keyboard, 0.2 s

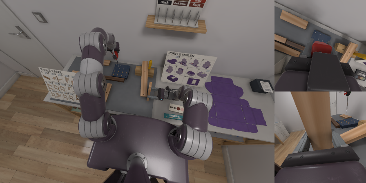R 103 797 411, -98 0 18, 18 0 98, 70. L -185 616 706, -4 86 51, 100 1 6, 46. Base. Head 10 62. Camera 918, 0 88 47, 100 0 0

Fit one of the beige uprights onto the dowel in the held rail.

R> x10 L> a26 f20 w25 q1 x10
